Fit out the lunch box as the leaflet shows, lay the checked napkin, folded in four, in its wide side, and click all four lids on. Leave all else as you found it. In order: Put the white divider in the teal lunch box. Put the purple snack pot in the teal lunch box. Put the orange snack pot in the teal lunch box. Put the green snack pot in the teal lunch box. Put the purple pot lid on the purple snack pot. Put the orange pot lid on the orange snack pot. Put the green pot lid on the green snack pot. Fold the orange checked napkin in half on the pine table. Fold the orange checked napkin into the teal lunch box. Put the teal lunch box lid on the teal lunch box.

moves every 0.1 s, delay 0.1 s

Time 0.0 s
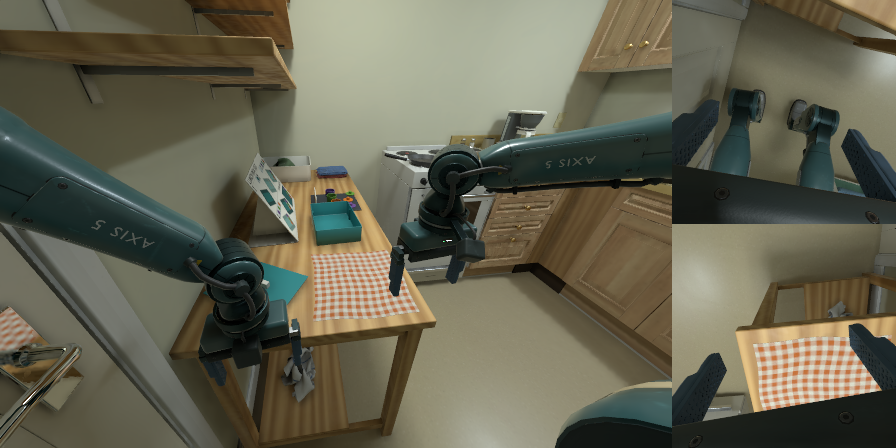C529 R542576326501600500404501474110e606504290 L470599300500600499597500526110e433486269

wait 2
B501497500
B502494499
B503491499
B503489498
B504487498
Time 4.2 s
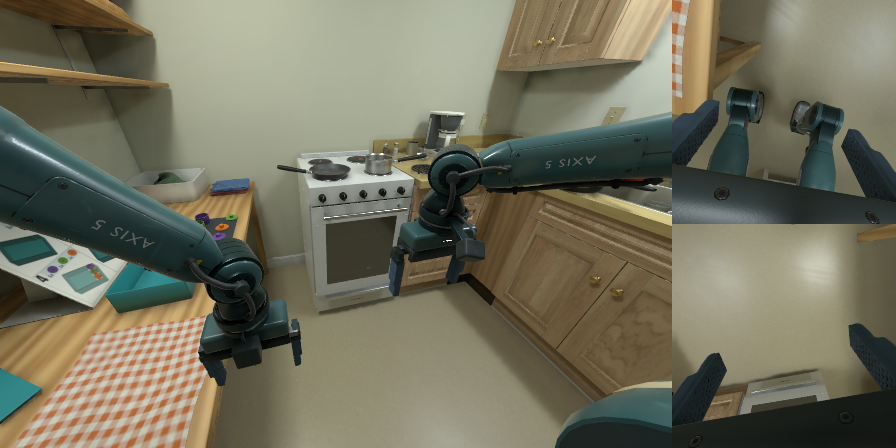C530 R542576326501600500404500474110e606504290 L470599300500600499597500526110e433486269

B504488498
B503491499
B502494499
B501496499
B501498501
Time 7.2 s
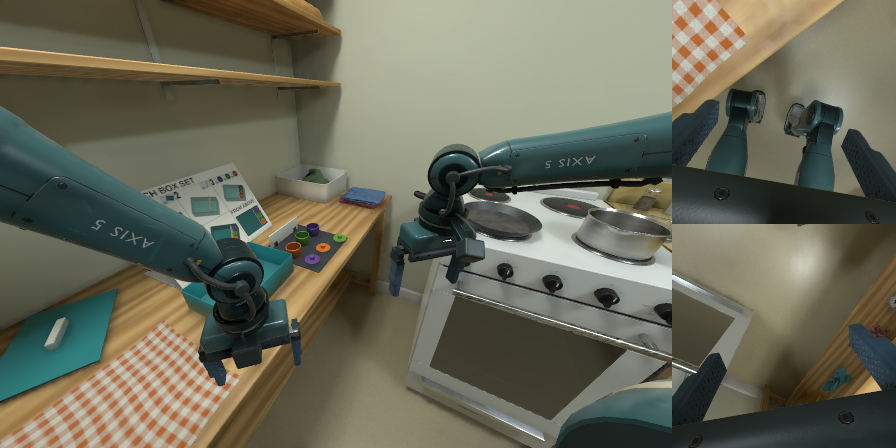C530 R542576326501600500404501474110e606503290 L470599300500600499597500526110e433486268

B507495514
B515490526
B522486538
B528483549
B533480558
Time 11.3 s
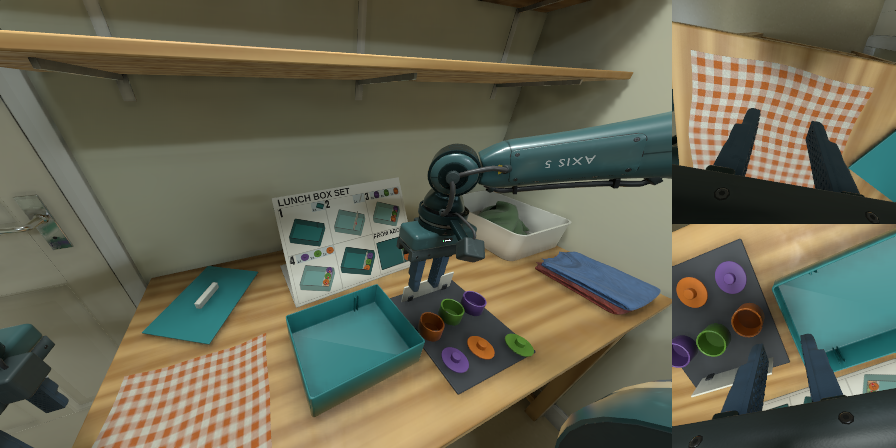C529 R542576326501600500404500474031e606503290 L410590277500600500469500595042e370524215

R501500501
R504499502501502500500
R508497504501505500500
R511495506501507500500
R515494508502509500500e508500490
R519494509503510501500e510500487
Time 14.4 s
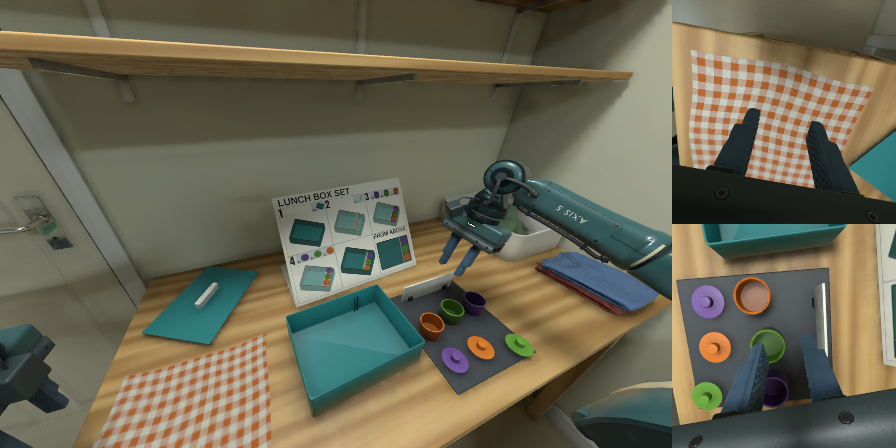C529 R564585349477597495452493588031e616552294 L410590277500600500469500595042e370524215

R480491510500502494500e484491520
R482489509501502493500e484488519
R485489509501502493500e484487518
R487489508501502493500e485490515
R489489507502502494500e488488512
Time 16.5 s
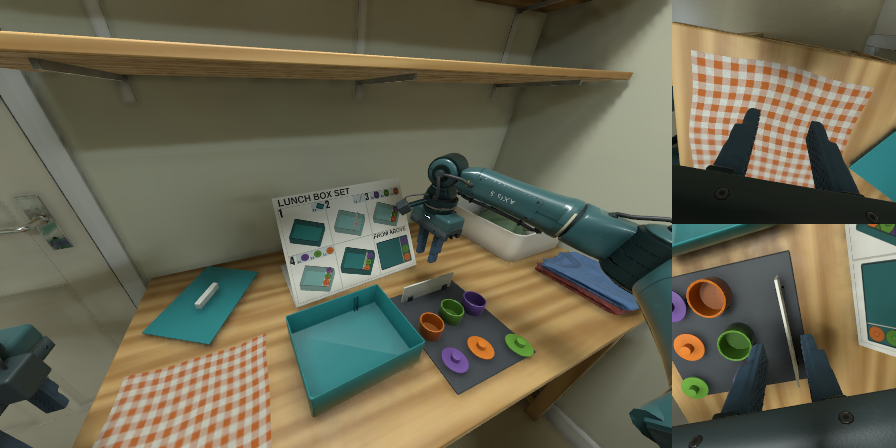C529 R561591362500600500462500592031e607546304 L410590277500600500469500595042e370524215

R516533507501502500500
R510529504
R506526503500501500500
R503525502
R501522501
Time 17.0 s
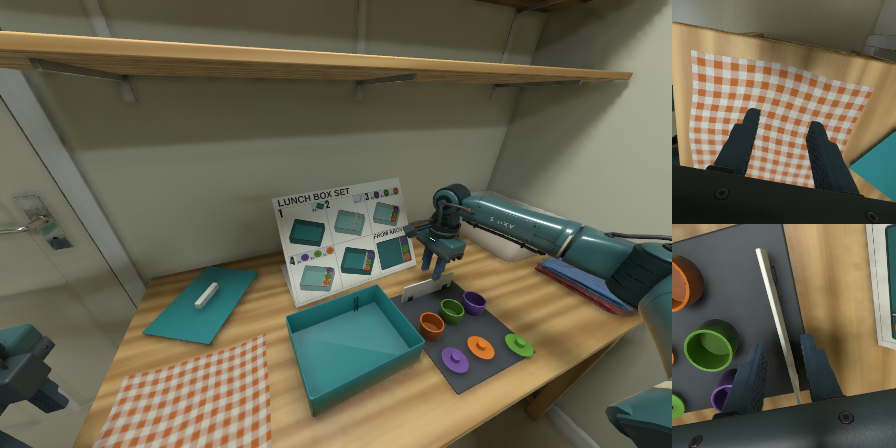C529 R566607365500600500464500593031e608551303 L410590277500600500469500595042e370524215

R500518500
R500511500
hold
hold
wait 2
R500499500500500500469
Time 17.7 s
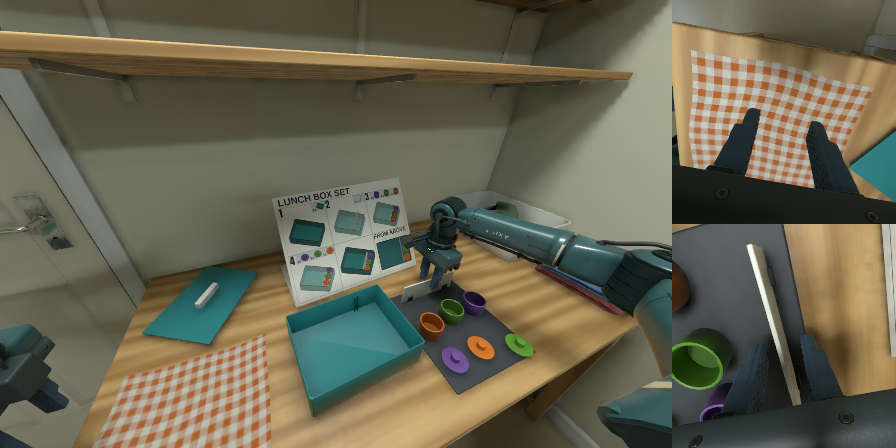C529 R566612365500600500464500593031e608553303 L410590277500600500469500595042e370524215

hold
hold
hold
hold
hold
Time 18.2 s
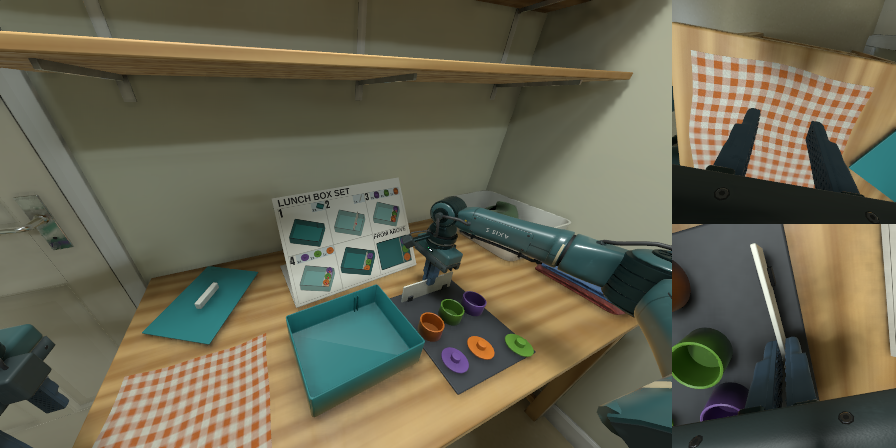C529 R566612365500600500464500593003e608553303 L410590277500600500469500595042e370524215

hold
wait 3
R500498500
R500489500
R500477500
R500467500
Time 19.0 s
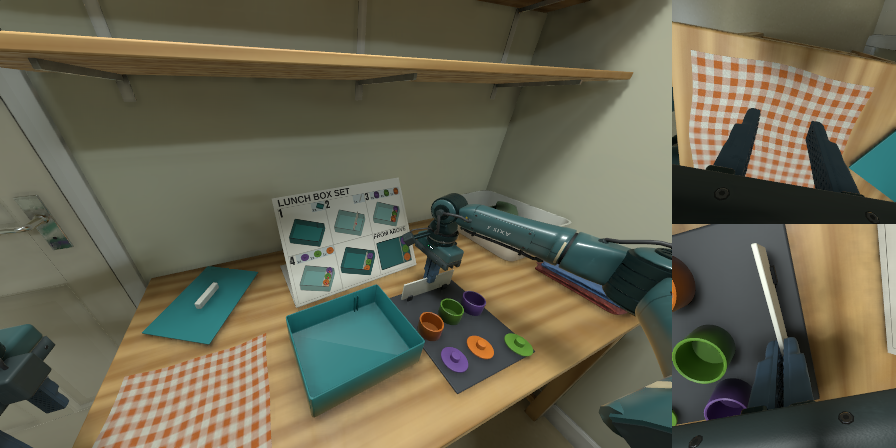C529 R566607365500600500464500593003e608551303 L410590277500600500469500595042e370524215

R498462499
R492460495500503500500
R485462492500508499500
R478474490500518499500e494491506
R473488488499528500500e493493507
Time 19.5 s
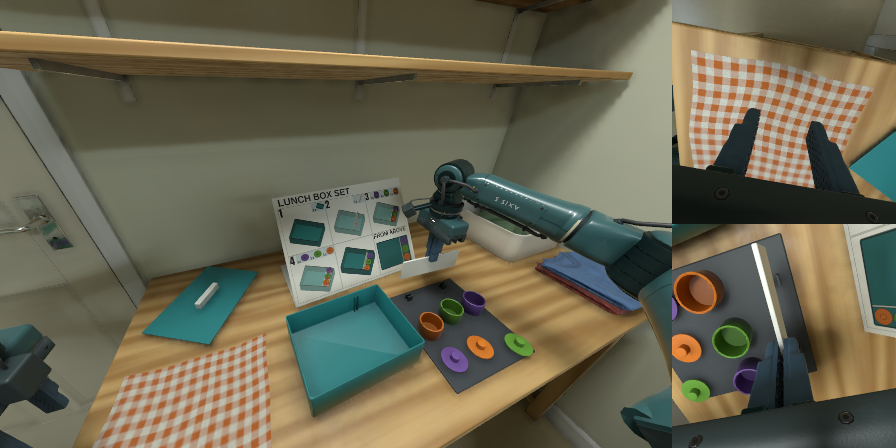C529 R560588362501600501477500597003e607546305 L410590277500600500469500595042e370524215

R469495485499532501500
R466498484500533500500
R465499483500533500500
R465500483499532500500
R465499483499532500500
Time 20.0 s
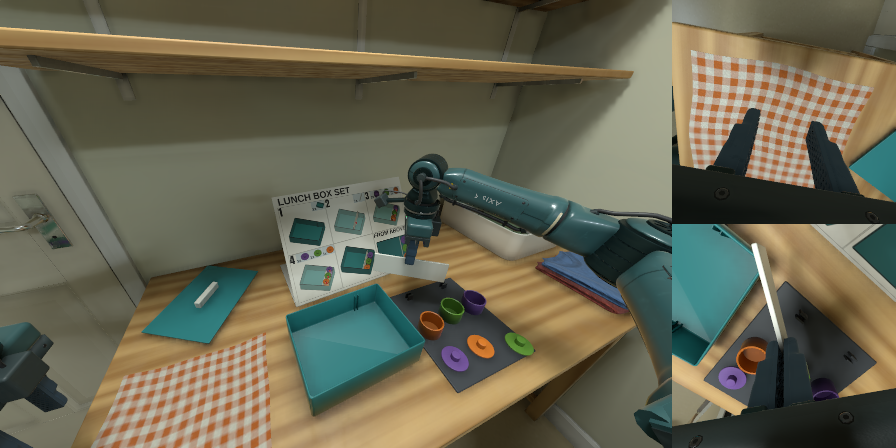C529 R542586353501600500537500593003e601544309 L410589277500600500469500595042e370524215

R464499483500533500500
R464499483500533501500
R466499484500532501500
R470500486500528500500
R474500488500523500500
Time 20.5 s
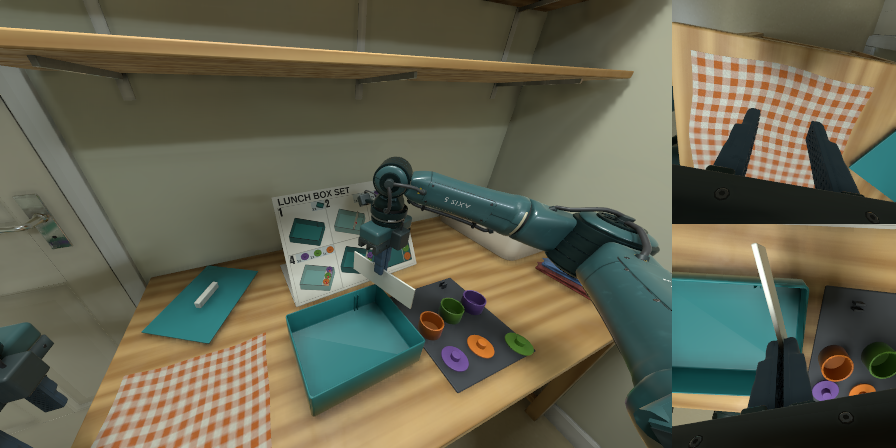C529 R524585344500600500582500557003e591545315 L410589277500600500469500595042e370524215

R482499491500516500500
R488499494500511500500
hold
R499500499500502500500
R500500500
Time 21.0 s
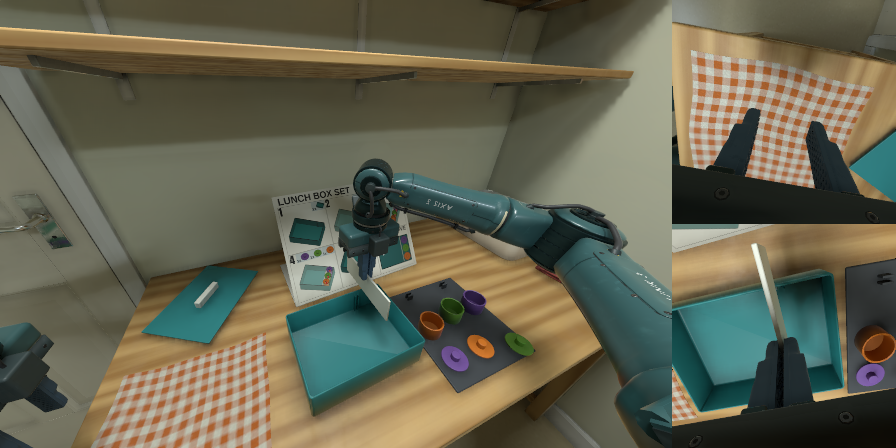C529 R518585342501600500591499541003e587545317 L410589277500600500469500595042e370524215

hold
R501501499500498500500
R504506492500492500500
R508510484500487500500
R508512484499486500500
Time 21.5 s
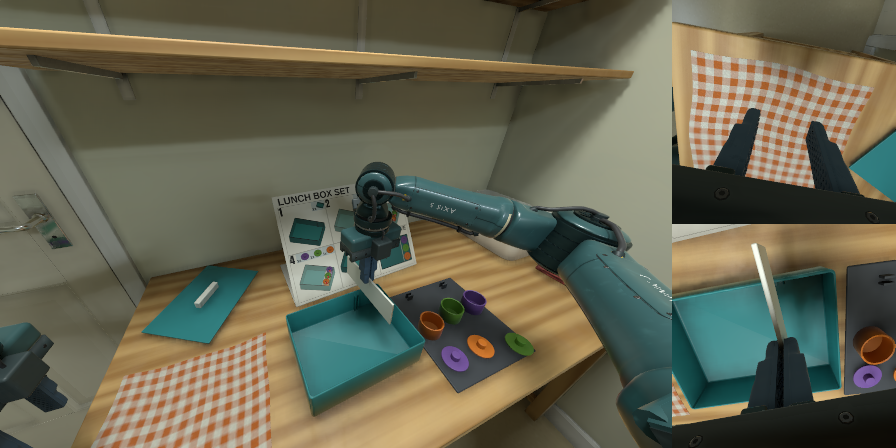C529 R519588338500600501586499551003e590546316 L410589277500600500469500595042e370524215

R506511488499488500500
R503512492500493500500
R502513496
R501513498
R501512499
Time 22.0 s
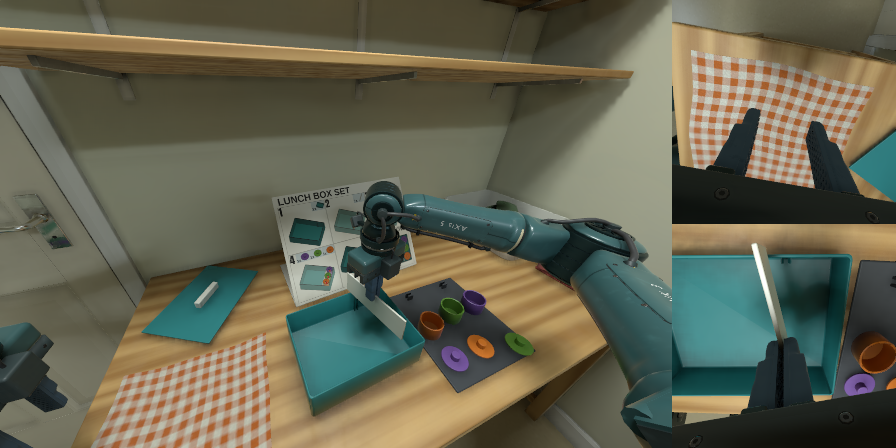C529 R521594334500600500580500560003e593549314 L410589277500600500469500595042e370524215

R500509500500505500500
R500507500499511500500
R501507501498514499500
R502506500498514498500
R502507500498511498500
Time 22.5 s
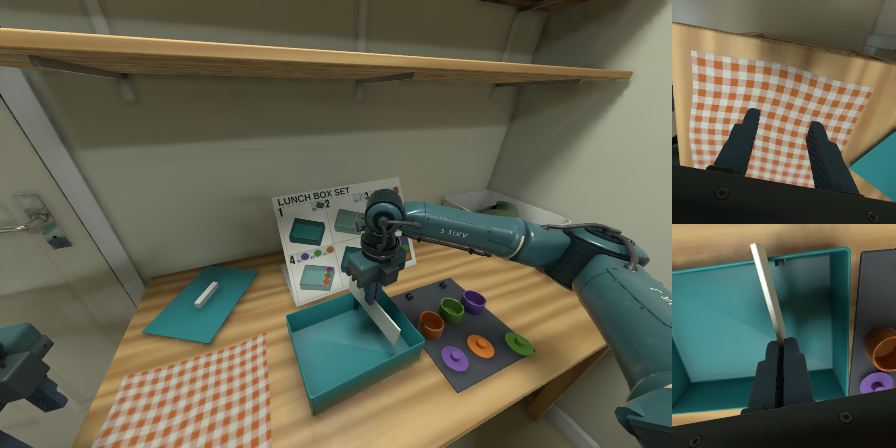C529 R521596335499600502589500546003e593550314 L410589277500600500469500595042e370524215

R502510499498506498500
R502512500
R501513501
R501510501498501499500
hold
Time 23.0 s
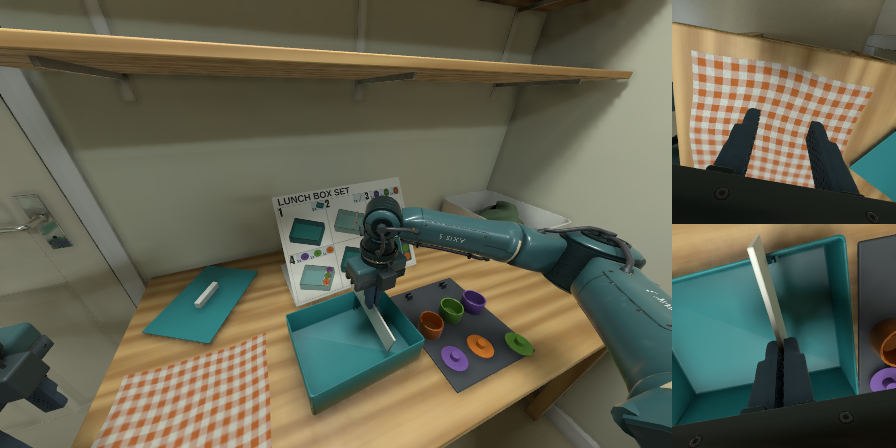C529 R521600334499600501591500541003e593552314 L410589277500600500469500595042e370524215

hold
R501497500
R502490499497502499500
R501487499495505498500
R502489498492508496500
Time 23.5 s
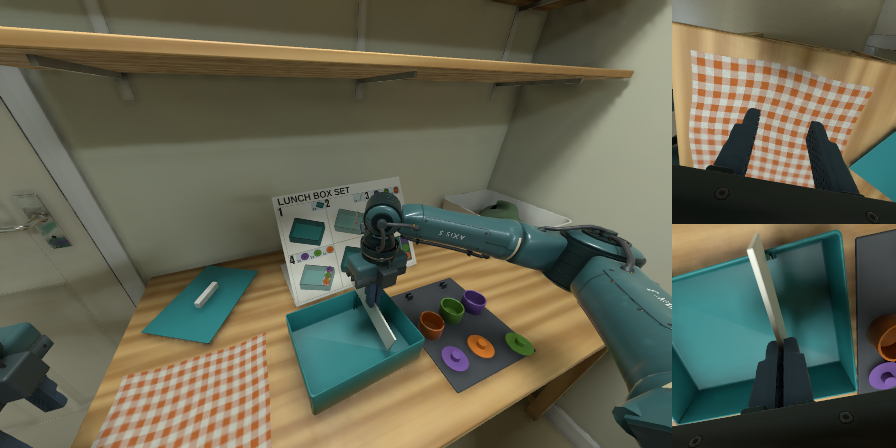C529 R522597334501600497593500538003e592550314 L410589277500600500469500595042e370524215

R502491497490510496500
R503491497489511497500
R503492497490510498500e497490502
R502493497492507498500e498485502
R500496499496504499500
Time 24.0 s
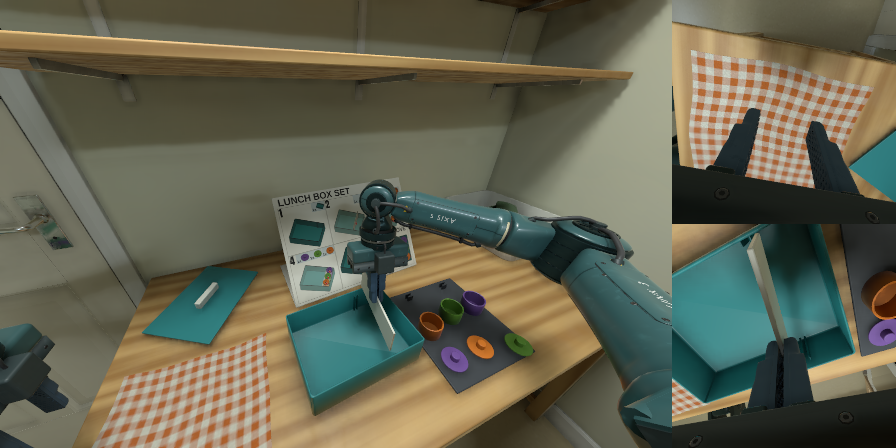C529 R523593332505598479598500521003e590547316 L410590277500600500469500595042e370524215

R500499500
hold
hold
R500505500
R501510500
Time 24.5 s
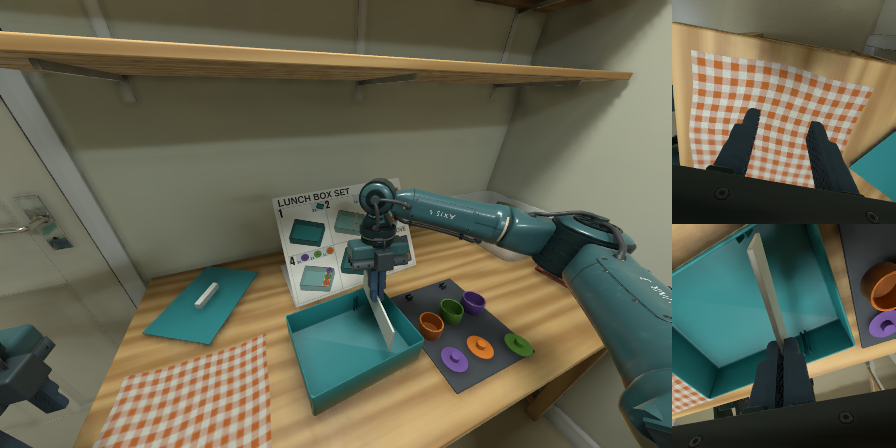C529 R523593332504597478598500520003e590547316 L410590277500600500469500595042e370524215

R501512499500499500500
R500510499500498500500
R500506500500493500500
R500503501500489500500
R500502500500487500500
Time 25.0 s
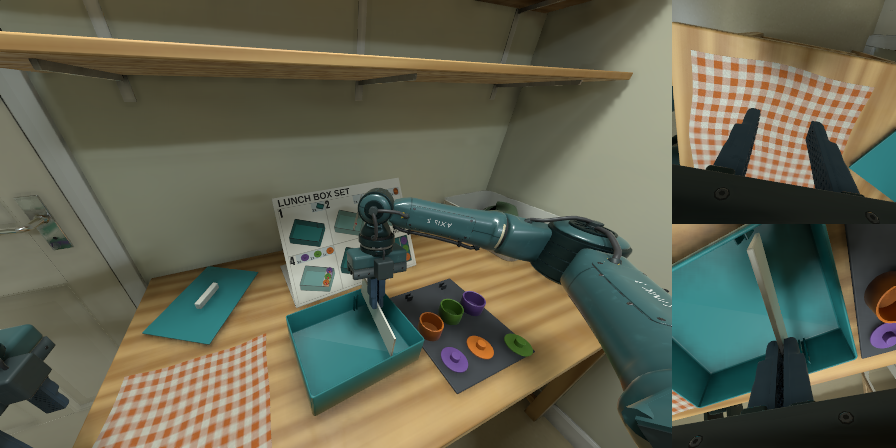C529 R523598332506597478596500529003e589549316 L410590277500600500469500595042e370524215

R500502500500488499500
R500503500500492499500
R500505500500496500500
R500507500
R500508500
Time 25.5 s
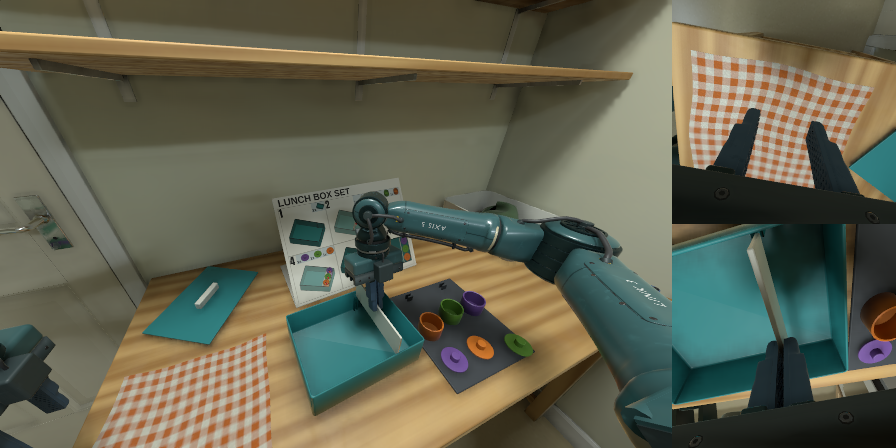C529 R523600332510597479591500541003e588550317 L410590277500600500469500595042e370524215

R500505500
R500502500500500500500
hold
hold
R500507500
R500514500
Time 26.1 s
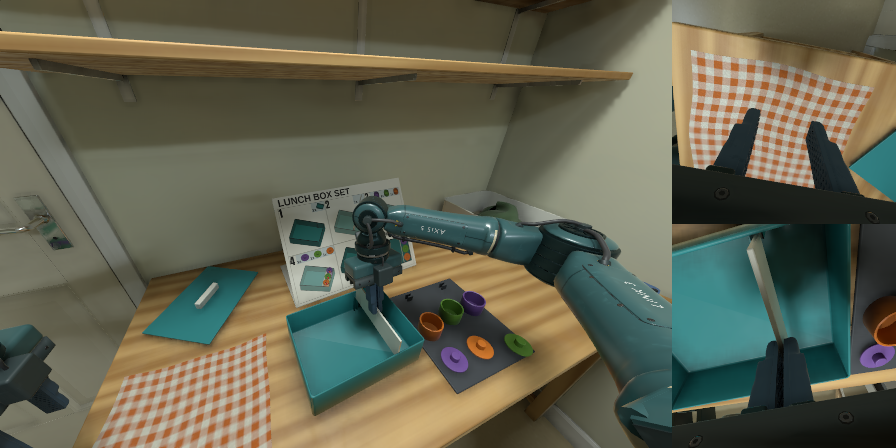C529 R524603332510597479591500541003e588551316 L410590277500600500469500595042e370524215

R500517500
R500516500
R500514500
R500512500
R500510500
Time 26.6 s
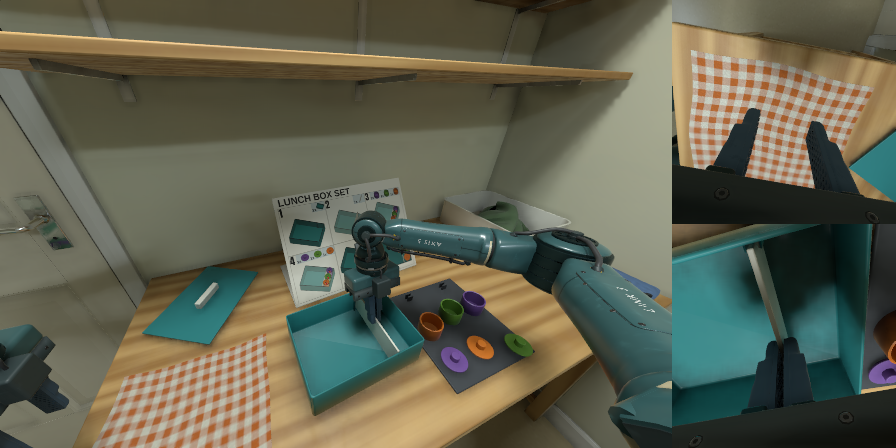C529 R524611332510597479591500541003e588554316 L410590277500600500469500595042e370524215

R500508500
hold
R500501500
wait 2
R500501500500500500510
R500501500500500500507
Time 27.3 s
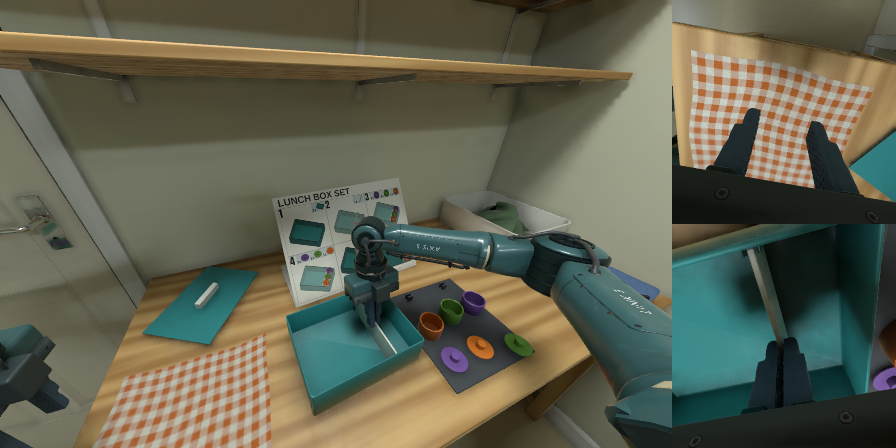C529 R523613332510597479591500541005e588555316 L410590277500600500469500595042e370524215

hold
hold
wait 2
R501490500
R502474500
R511466503501500501500
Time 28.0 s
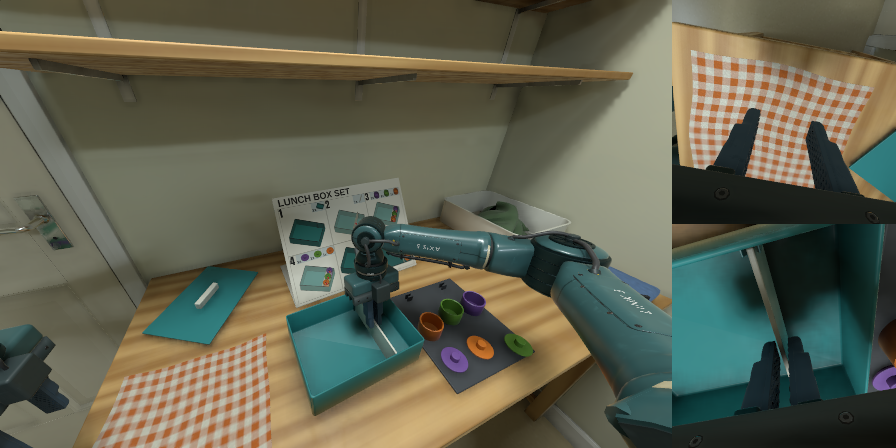C530 R524610332510597479591500541010e588553316 L410590277500600500469500595042e370524215

R528470508502500501500
R542480512504500502500
R549491513505500502500
R550499514505500502500
R551501514504500502500
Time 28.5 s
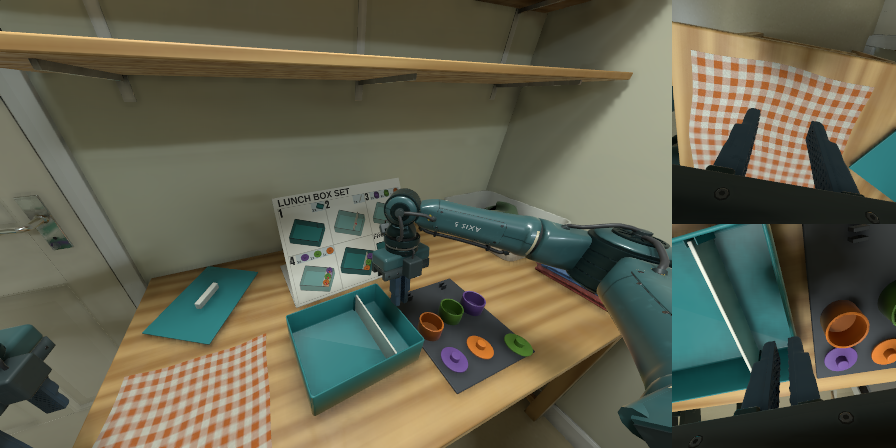C529 R543599337507599485591500541010e605548306 L410590277500600500469500595042e370524215

R551500514504500502500
R552500514505500502500
R551500514505500502500
R552500515505500502500
R549503514505500502500
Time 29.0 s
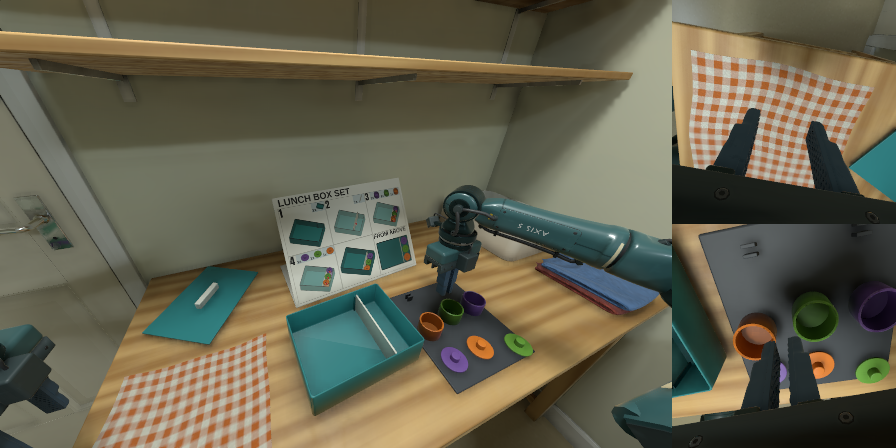C529 R571599345502600494591500541010e619547290 L410590277500600500469500595042e370524215

R546508513505500502500
R535513510504500501500
R520518506
R507516502
R502508500
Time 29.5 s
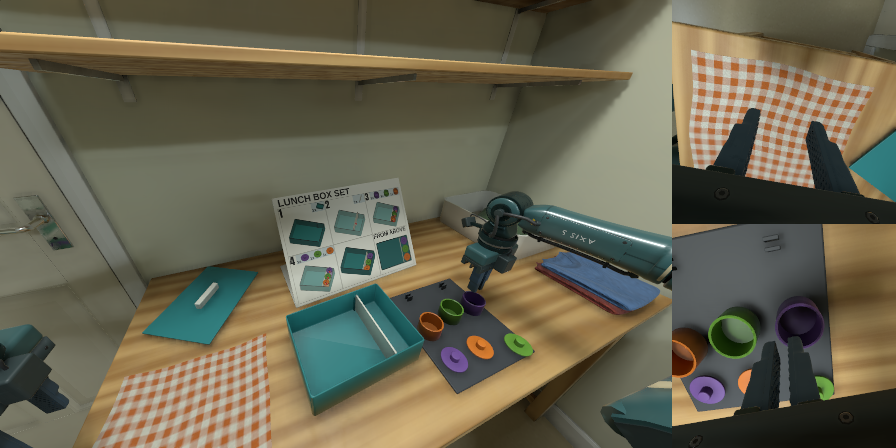C529 R589605350500600500591500542010e623547284 L410590277500600500469500595042e370524215

R500502500
hold
hold
hold
R504509502
R508518504
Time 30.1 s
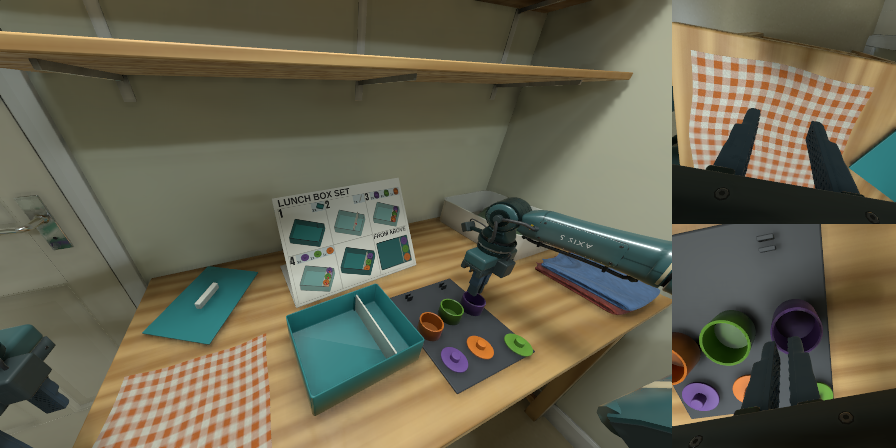C529 R589607350500600500591500542010e623547284 L410590277500600500469500595042e370524215

R507521503
R504518502
R501516501
R500515500
R500509500
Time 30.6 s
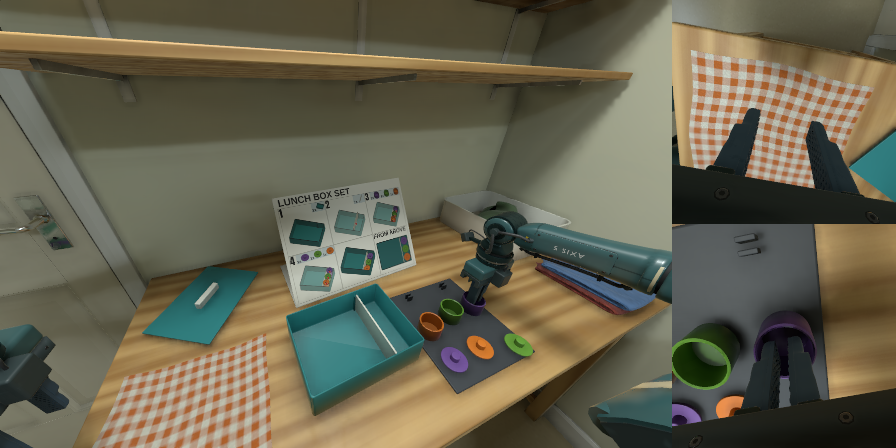C529 R592617351500600500591500542010e623549285 L410590277500600500469500595042e370524215

hold
hold
R500486500
R500473500
R500471499
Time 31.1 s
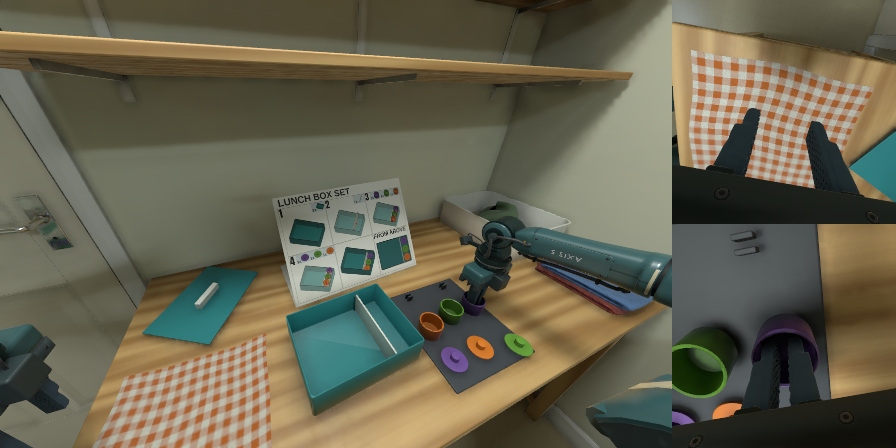C530 R592614351500600500591500542010e623548284 L410590277500600500469500595042e370524215

R500477500
R500487500
hold
hold
hold
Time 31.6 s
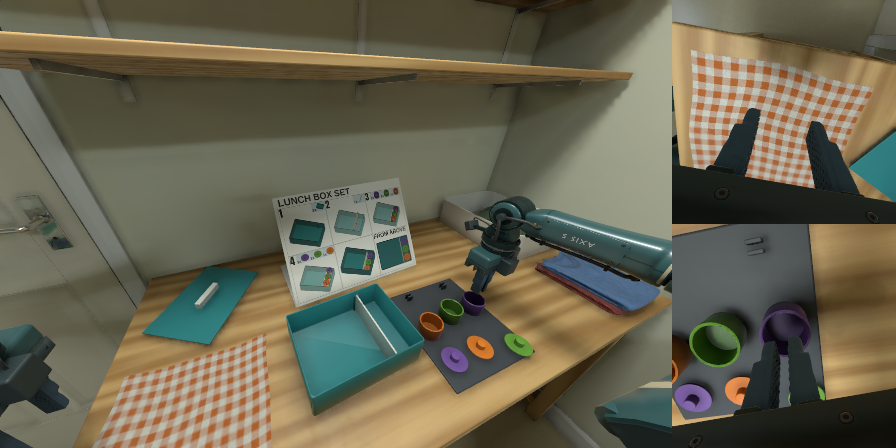C529 R592606351500600500591500541010e623547284 L410590277500600500469500595042e370524215

R500510500e501498500
R500520500
R500521501
R500519500
R500516500
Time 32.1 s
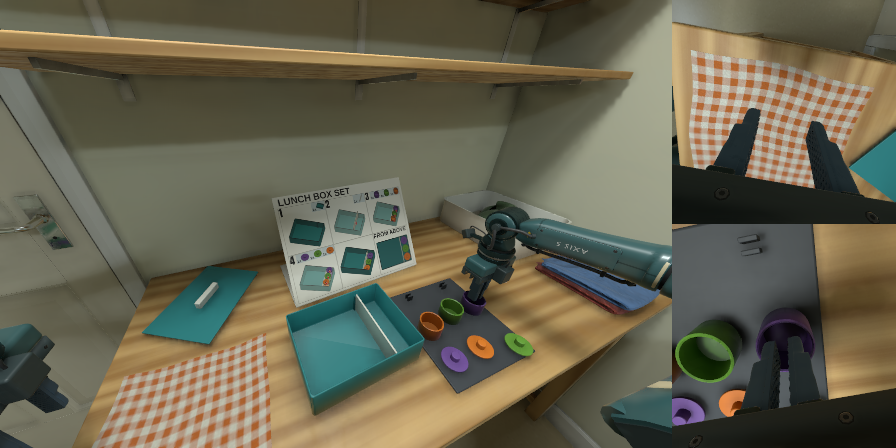C529 R592614351500600500591500542010e623547285 L410590277500600500469500595042e370524215

R500514500
R500508500
hold
hold
R500486500
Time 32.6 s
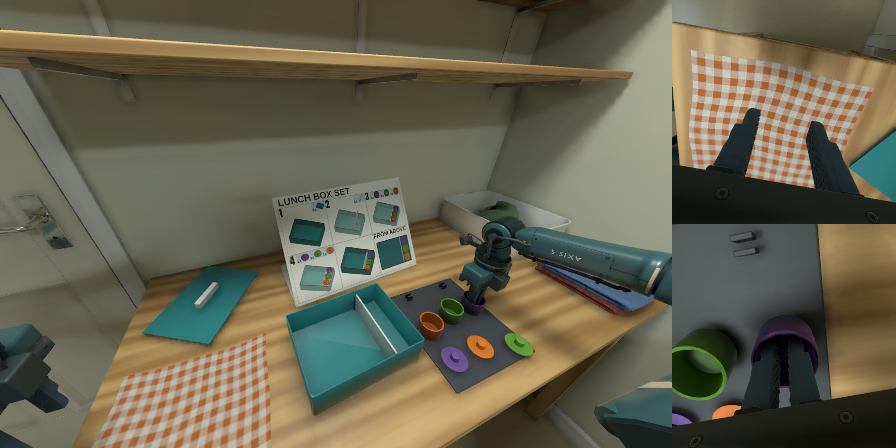C529 R592618351500600500591500542010e623548285 L410590277500600500469500595042e370524215

R500473500
R500470500
R501477499
R501487500
hold
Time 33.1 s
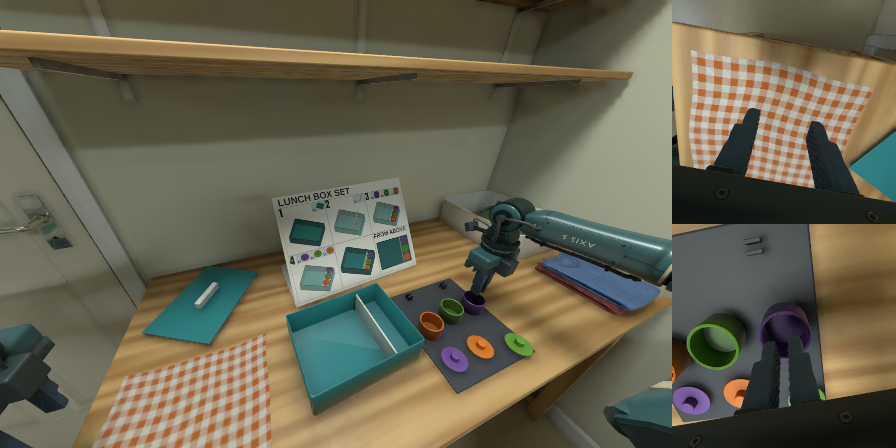C529 R592606351500600500591500541010e624546284 L410590277500600500469500595042e370524215

hold
hold
R500510500
R500520500
R500522500
R500519500
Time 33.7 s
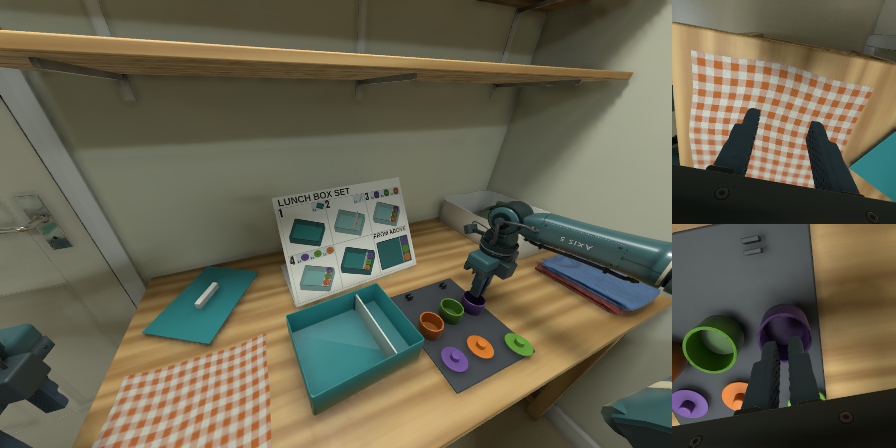C529 R592611351500600500591500542010e623547284 L410590277500600500469500595042e370524215

R500516500
R500513500
R500508500
hold
hold
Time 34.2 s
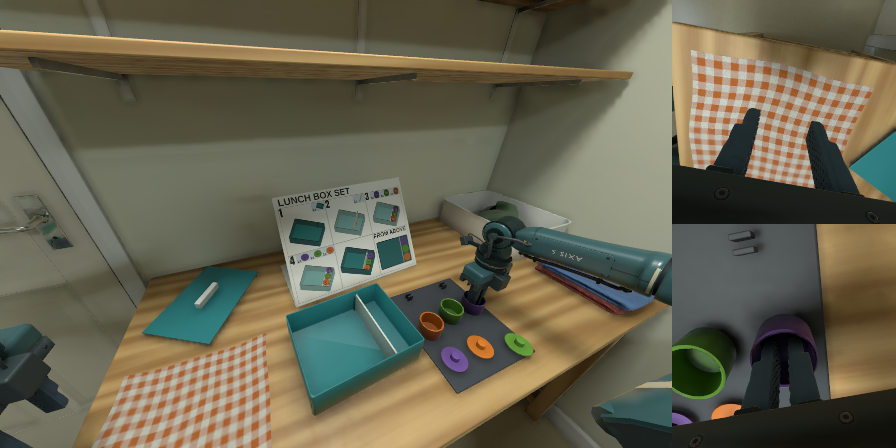C529 R592618351500600500591500542010e623548285 L410590277500600500469500595042e370524215

hold
R500500500500500500516
hold
hold
hold
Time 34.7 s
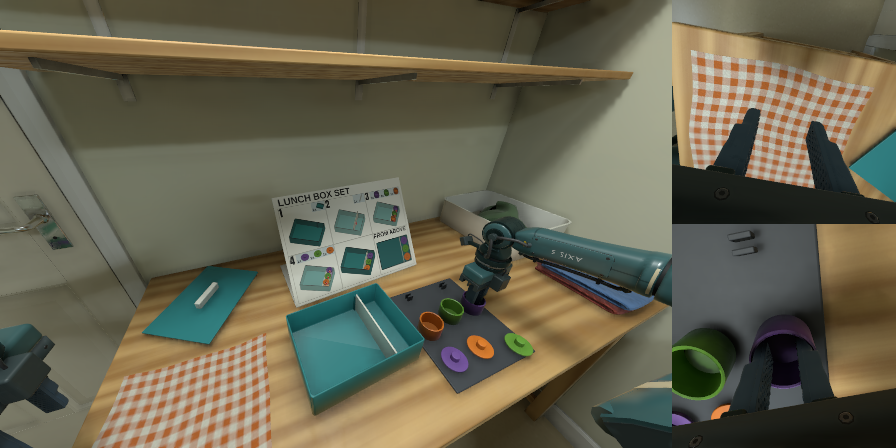C529 R592618351500600500591500542023e623548285 L410590277500600500469500595042e370524215

R500490500
R500473500
R495459499
R486454499
R473462499
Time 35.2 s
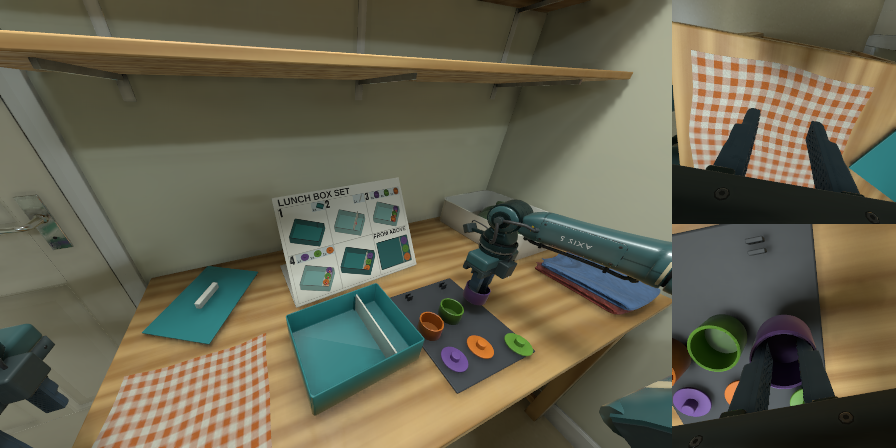C529 R589603351500600500591500541023e623546284 L410590277500600500469500595042e370524215

R458480498e490496518
R447493497
R444499497
R444501497
R444501498
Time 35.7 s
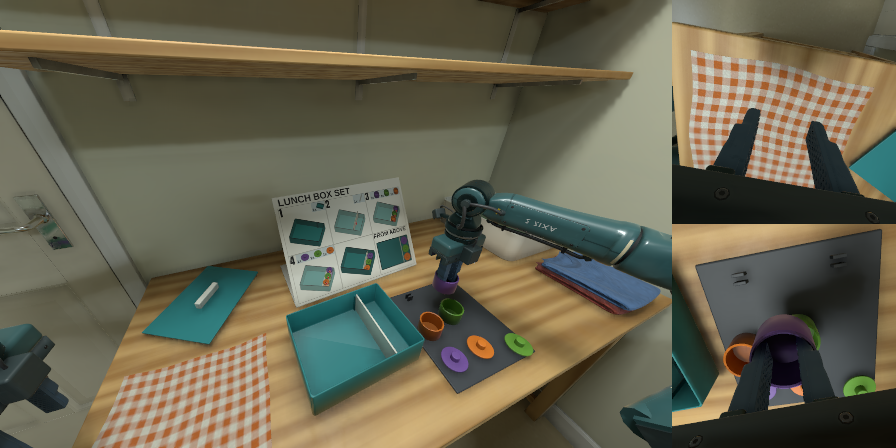C529 R562597350500600500591500541023e615546297 L410590277500600500469500595042e370524215

R444501498
R444501497
R447501497
R451500498e467499524
R460500498
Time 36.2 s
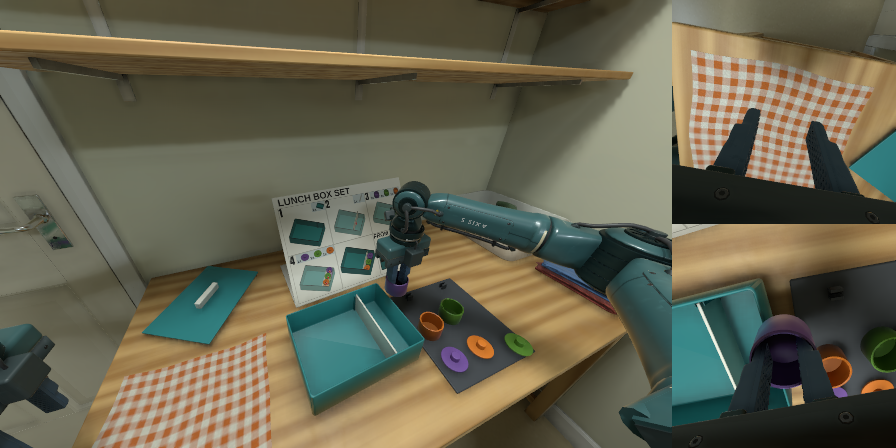C529 R533598349500600500591500541023e598548311 L410590277500600500469500595042e370524215

R472500499
R484500499
R493500500
hold
hold
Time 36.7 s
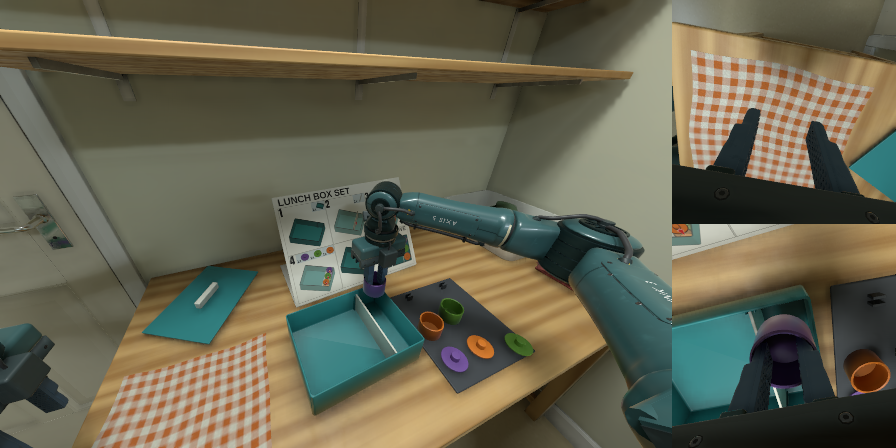C529 R525598348500600500591500541023e592548315 L410590277500600500469500595042e370524215

hold
R500511501
R499521502
R499526502
R500525501
R500525500
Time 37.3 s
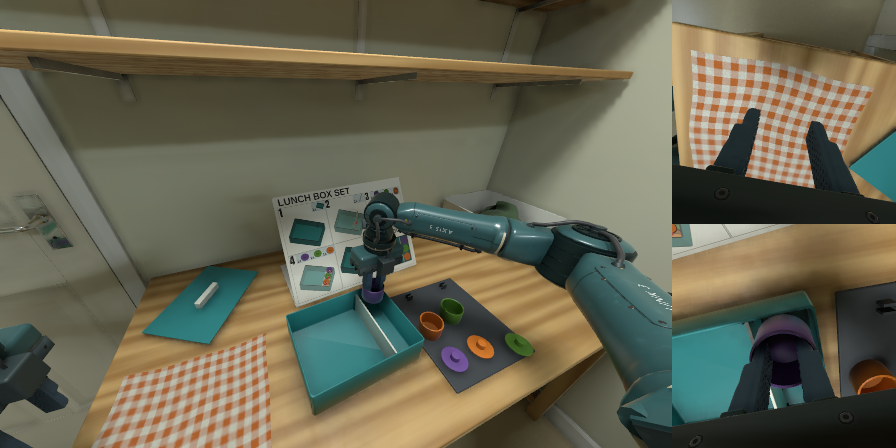C530 R524606349500600500591500541023e591552315 L410590277500600500469500595042e370524215

R500525500
R500520500
R500514500
R500510500
R500508501
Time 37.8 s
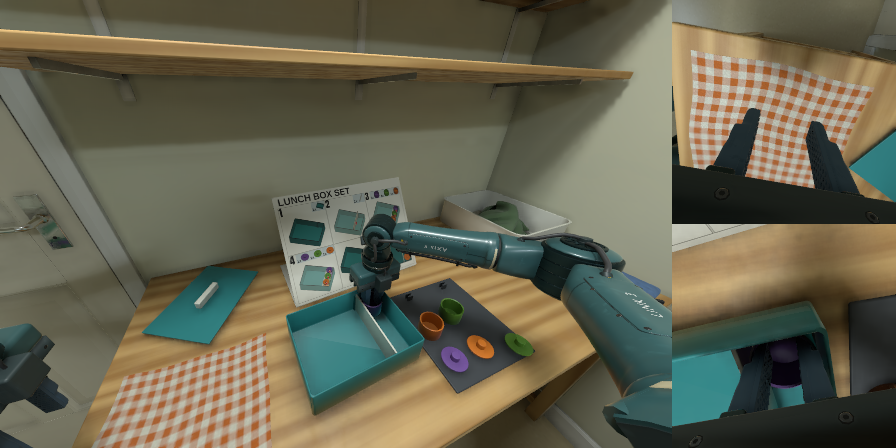C529 R524617349500600500591500542023e591556314 L410590277500600500469500595042e370524215

hold
R500501500
hold
hold
R500501500500500500490
R500501500500500500490
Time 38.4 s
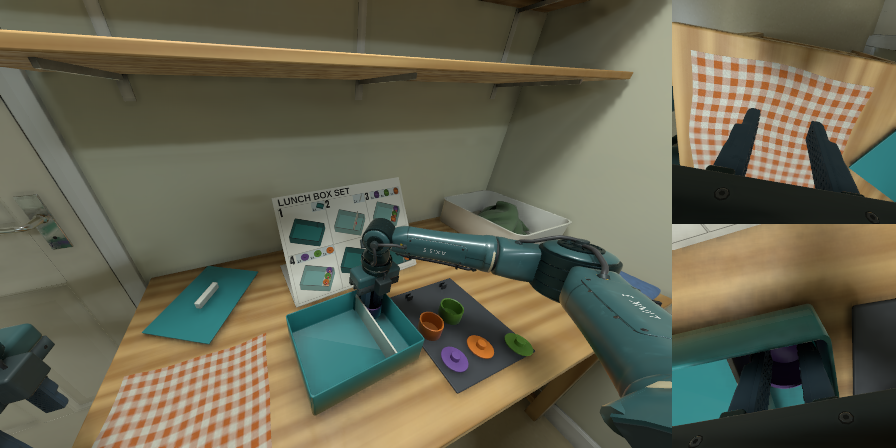C529 R525619349500600500591500542018e591556314 L410590277500600500469500595042e370524215

R500500500500500500492
hold
hold
hold
R500491500
R500476500
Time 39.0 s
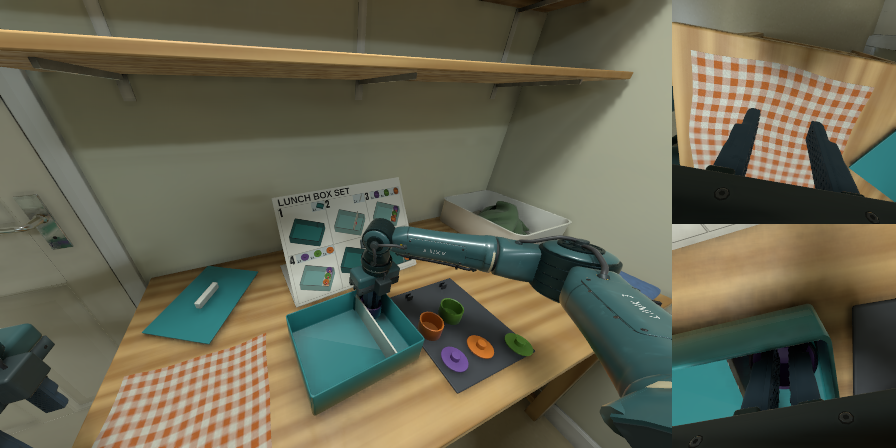C529 R525618349500600500591500542010e591556314 L410590277500600500469500595042e370524215

R504463498
R510456495
R521463490
R535479484
R544492480
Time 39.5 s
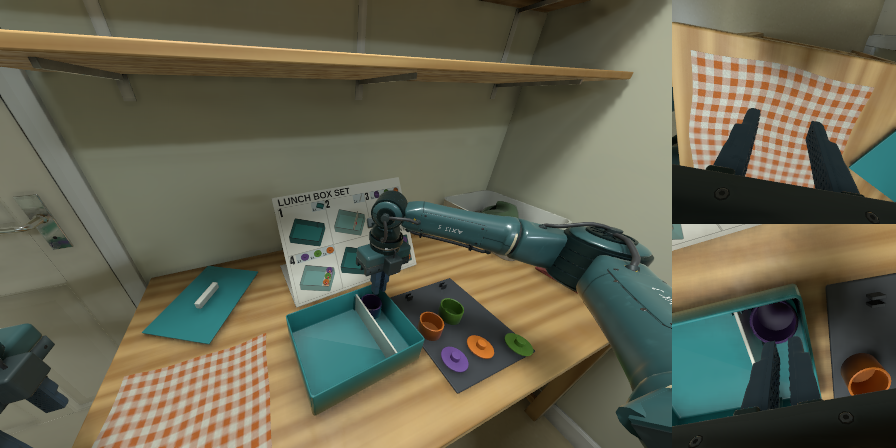C529 R531600346500600501591500541010e600549310 L410590277500600500469500595042e370524215

R547498479
R545503480
R542509482
R532514486
R517518492
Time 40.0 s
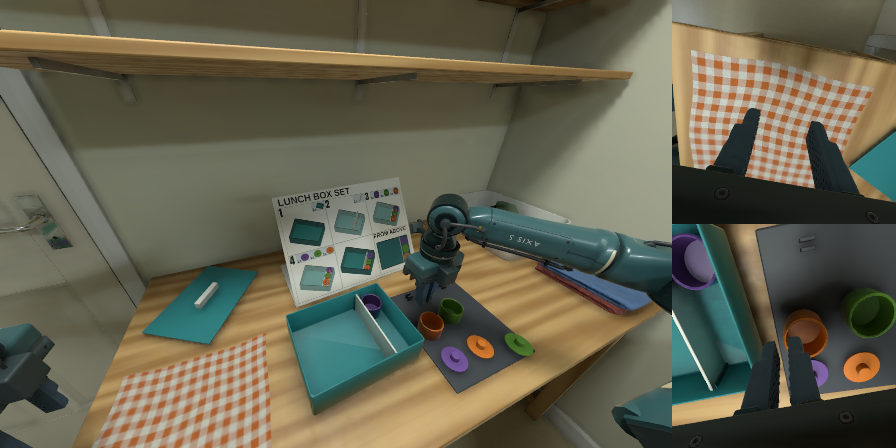C529 R555601336500600500591500541010e618547292 L410590277500600500469500595042e370524215

R506516497
hold
hold
hold
hold
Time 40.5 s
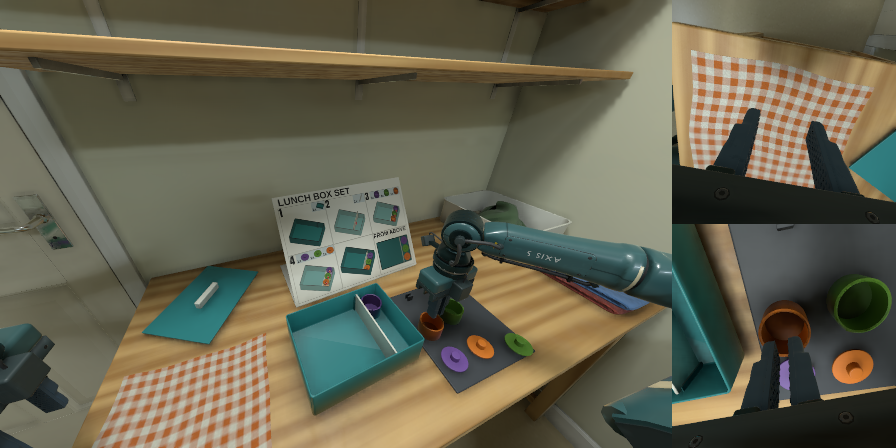C529 R558606334500600500591500542010e619548291 L410590277500600500469500595042e370524215

R500509501
R500519502e500500501
R500521501e498502502
R500517501e499503501
R500515500
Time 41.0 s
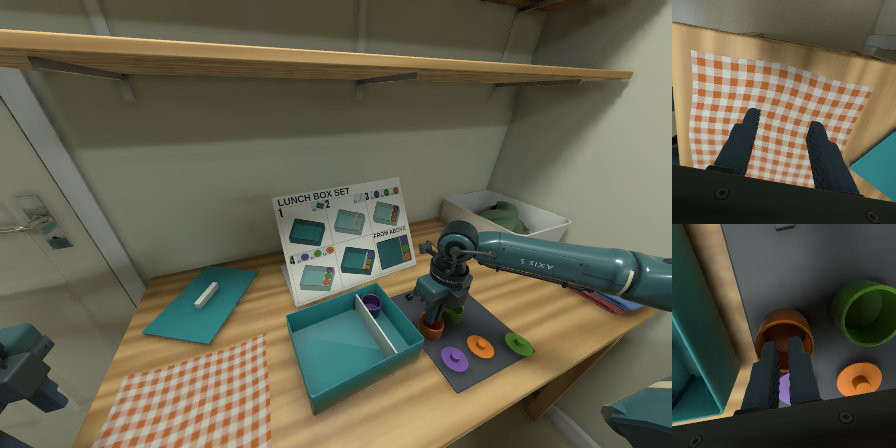C529 R558614334500600500591500542010e618549292 L410590277500600500469500595042e370524215

R499513500
R499508500
hold
hold
R500500500500500500516
hold
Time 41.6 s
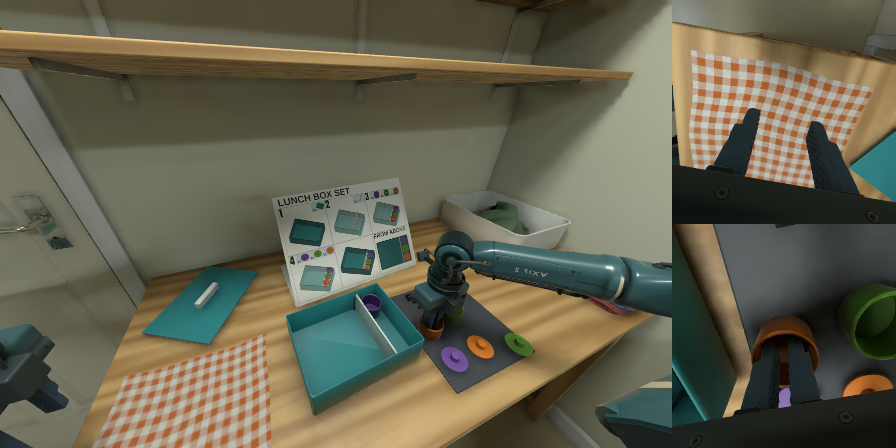C529 R557617334500600500591500542010e618550292 L410590277500600500469500595042e370524215

hold
hold
hold
hold
R500497500
R500485500
